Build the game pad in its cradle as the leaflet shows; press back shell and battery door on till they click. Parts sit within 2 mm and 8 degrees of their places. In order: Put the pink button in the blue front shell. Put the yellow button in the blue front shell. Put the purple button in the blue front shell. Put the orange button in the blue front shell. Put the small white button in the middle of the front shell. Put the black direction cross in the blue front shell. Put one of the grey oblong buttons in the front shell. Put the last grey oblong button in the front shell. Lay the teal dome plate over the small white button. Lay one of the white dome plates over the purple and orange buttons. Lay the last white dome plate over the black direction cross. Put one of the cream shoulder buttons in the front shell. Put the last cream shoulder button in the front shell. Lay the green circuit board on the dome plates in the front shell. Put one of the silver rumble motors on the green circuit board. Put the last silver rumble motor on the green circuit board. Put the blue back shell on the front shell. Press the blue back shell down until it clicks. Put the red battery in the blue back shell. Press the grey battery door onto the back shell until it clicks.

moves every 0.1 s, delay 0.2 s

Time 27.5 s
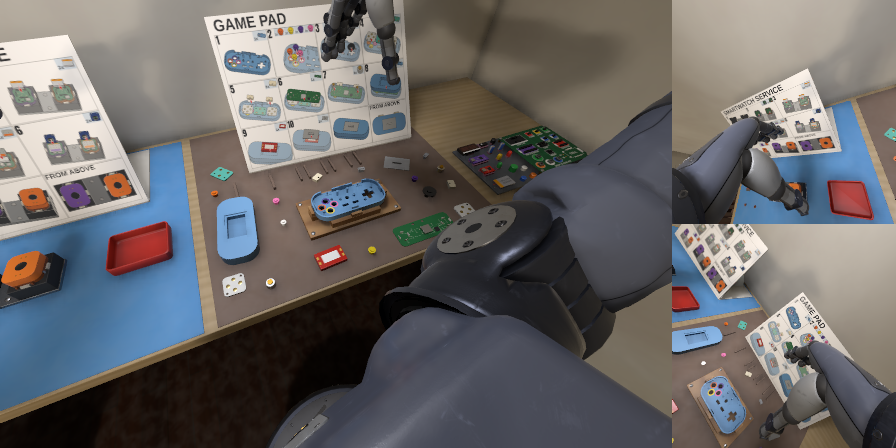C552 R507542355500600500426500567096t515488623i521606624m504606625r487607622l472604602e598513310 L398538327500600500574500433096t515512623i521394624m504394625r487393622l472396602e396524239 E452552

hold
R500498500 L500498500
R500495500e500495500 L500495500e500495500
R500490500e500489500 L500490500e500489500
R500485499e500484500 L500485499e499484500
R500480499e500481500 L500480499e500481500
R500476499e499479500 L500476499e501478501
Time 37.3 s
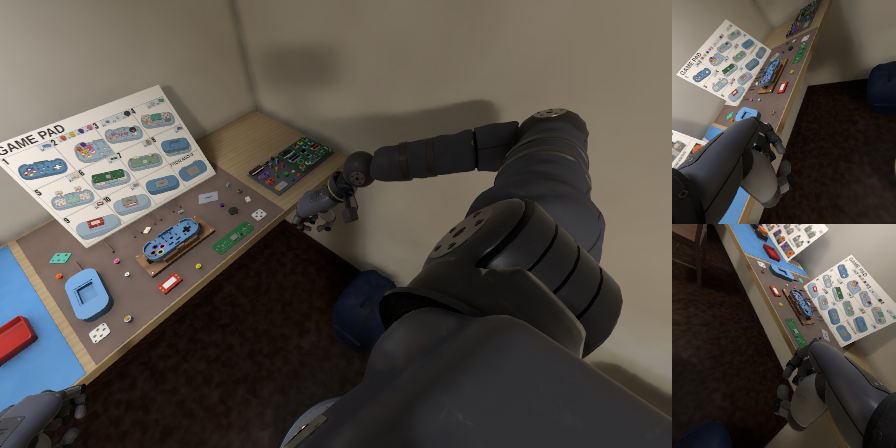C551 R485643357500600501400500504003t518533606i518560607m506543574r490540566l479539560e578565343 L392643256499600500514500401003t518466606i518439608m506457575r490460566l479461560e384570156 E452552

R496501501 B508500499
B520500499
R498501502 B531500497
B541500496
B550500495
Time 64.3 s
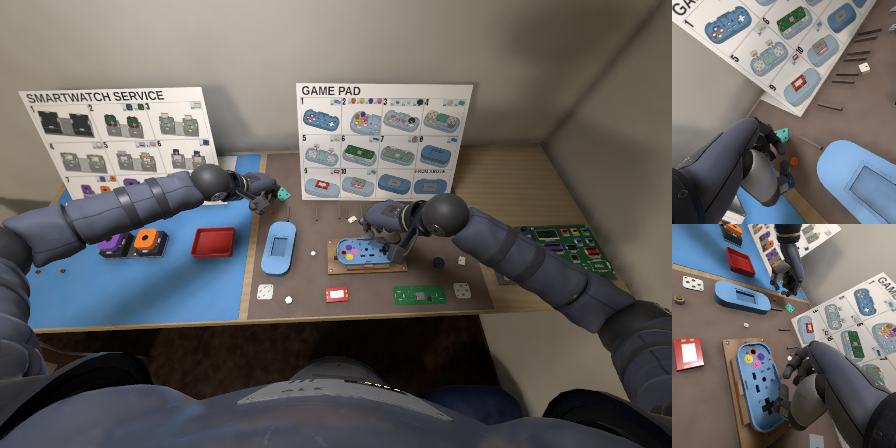C558 R526644329500600501428500569001t517535606i518559608m506543572r490541564l478539559e607603268 L454654359500600499453499412002t517465606i518440608m506456574r491460566l478461559e384582286 E504558

R554495497500502500500 L499500499501499500500
R554495497499502500500
R555496497499502500500
R553496498500502500500
R544497498500502500500 L500500500
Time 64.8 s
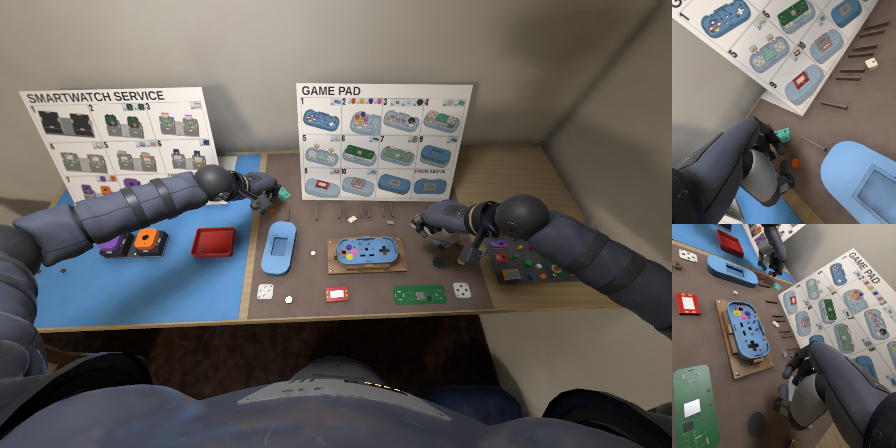C558 R556642327500600500430500572001t517535606i518559608m506543574r490541566l479539559e626588254 L454655361500600500454500411002t517465606i518440608m506456574r491460566l478461559e386584287 E504558

R533497498500502500500
R517499499
R505500500
R500500500
hold
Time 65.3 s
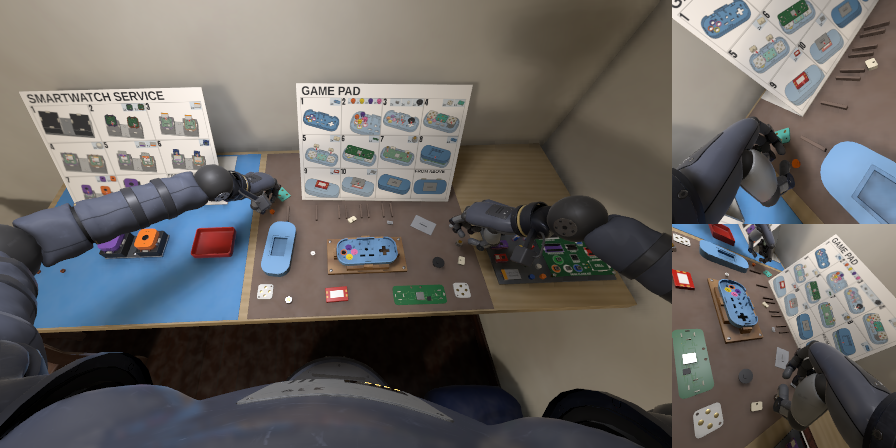C558 R573640326500600501433499574001t517535606i518559608m506543574r490541566l479539559e633575245 L454655361500600500454500411002t517465606i518440608m506456574r491460566l478461559e385584288 E504558

L500501499
L501507498
L502513496
L502514497
L501511499
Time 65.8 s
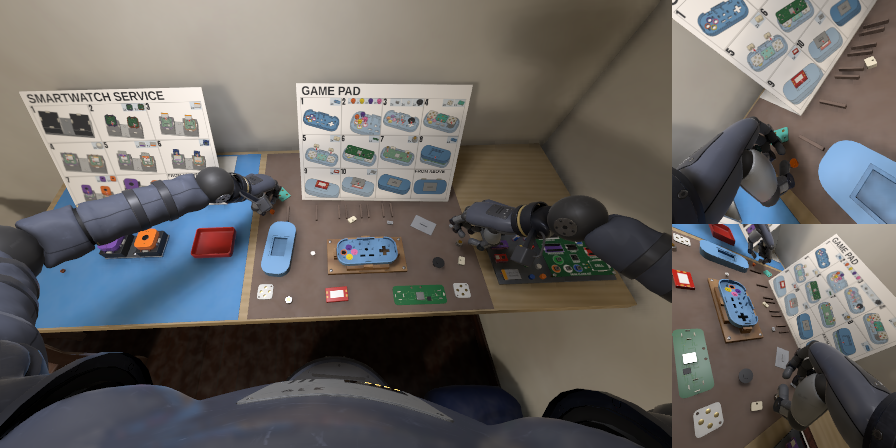C558 R574640326500600500433500574001t517535606i518559608m506543574r490541566l479539559e633575245 L454657360500600500454500411002t517465606i518440608m506456574r491460566l478461559e386585287 E504558

L500506499
hold
hold
hold
Lt500496500i501506499
hold
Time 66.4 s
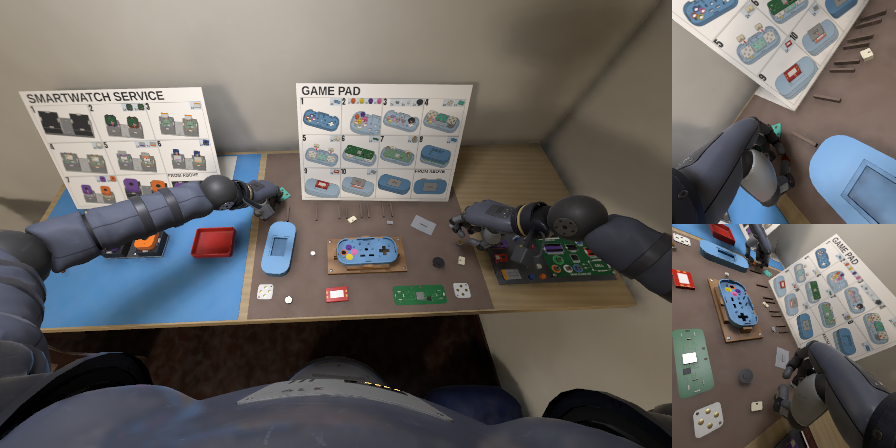C558 R573640326500600500433500574001t517535606i518559608m506543574r490541566l479539559e633575245 L455661360500600500454500411002t517465606i518440608m506456574r491460566l478461559e387587287 E504558

hold
Lt500503500i500501500
Lt500500499i500502499m500500499r499500499l501500499
Lm500500497r500500497l501500498
Li500502499r500500497l501500497
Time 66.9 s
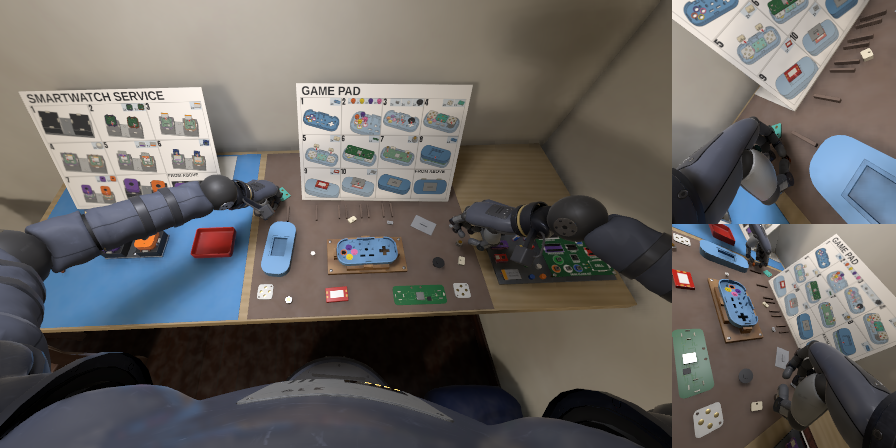C558 R573640326500600500433500574001t517535606i518559608m506543574r490541566l479539559e633575245 L454661360500600500454500411000t517464606i519445608m506456574r491460566l478461559e387587287 E504558

Lt501498499m500500497r500500497
Lm500500497r500499498l500499498
Li500502499
Lt500498499r500499498
Lm500500499
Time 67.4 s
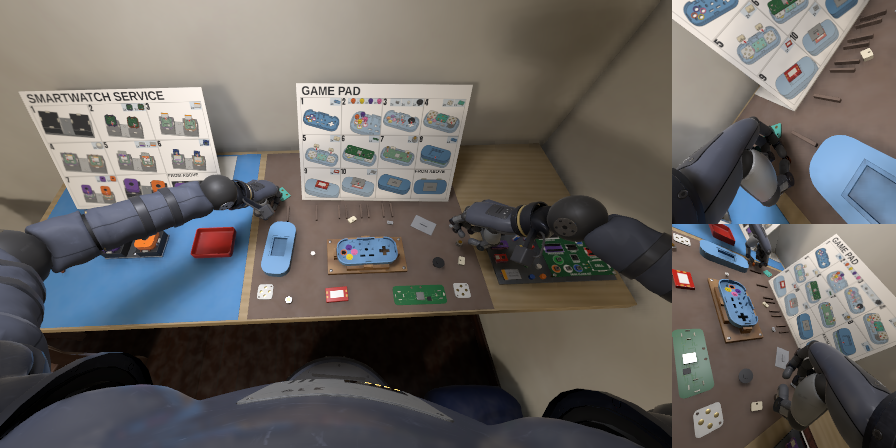C558 R573640326500600500433500574001t517535606i518559608m506543574r490541566l479539559e633575245 L454661360500600500454500411000t518464606i519445608m506456570r490460562l479460556e387587287 E504558

hold
L500493500
L500479500
L507468496e493486503
L519466487500499500500
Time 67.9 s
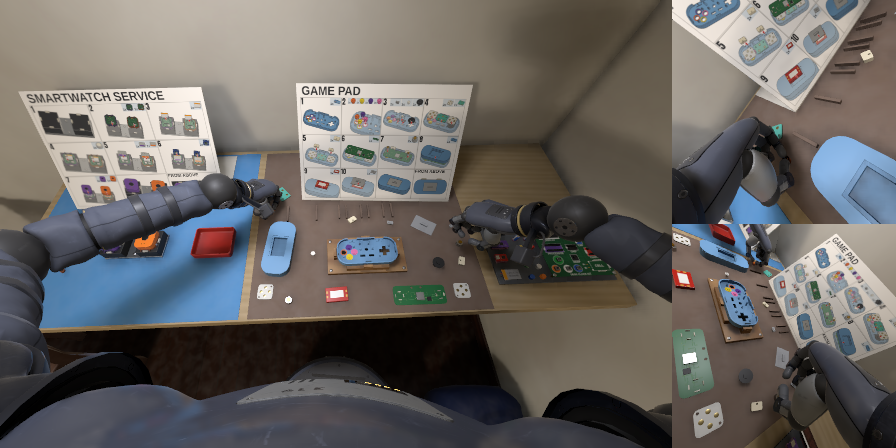C558 R573640326500600500433500574001t517535606i518559608m506543574r490541566l479539559e633575245 L454659360500600500454500411000t517464606i519445608m506456568r490459561l479460555e387586287 E504558

L530474478500497500500
L540487473500495500500
L544498470499495500500
L545500470499495500500
L545500469500495500500e528521510
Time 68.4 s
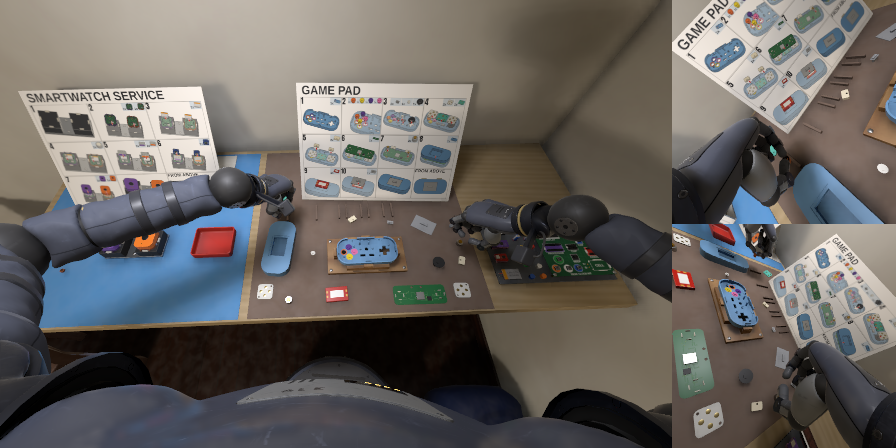C558 R573640326500600500433500574001t517535606i518559608m506543574r490541566l479539559e634575245 L469646350500600500459501409000t517464606i519445608m506456568r490459560l479460555e387585288 E504558

L545500469500496500500
L545500469500496500500
L545501469500495501500
L539504474500496501500
L528509481500497500500e527514502
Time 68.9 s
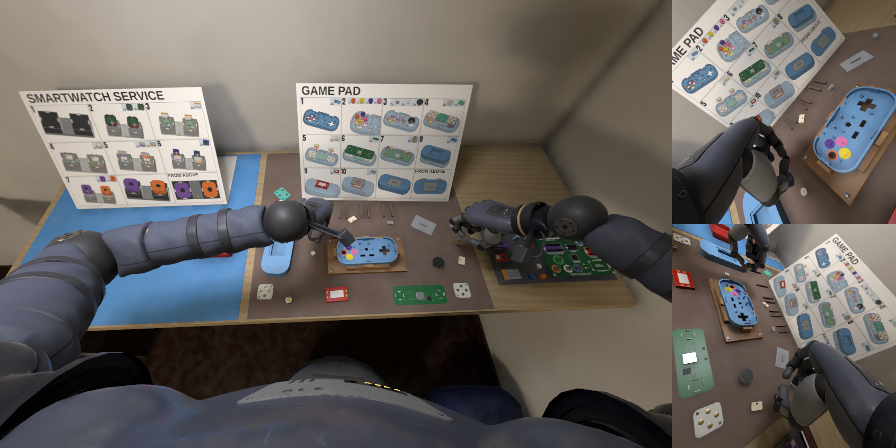C558 R574640326500600500433500574001t517535606i518559608m506543574r490541566l479539559e633575245 L493647333500600500467500406000t517464606i519445608m506456568r490459560l479460555e403598293 E504558

L515510489
L505506495
L500502499
hold
hold
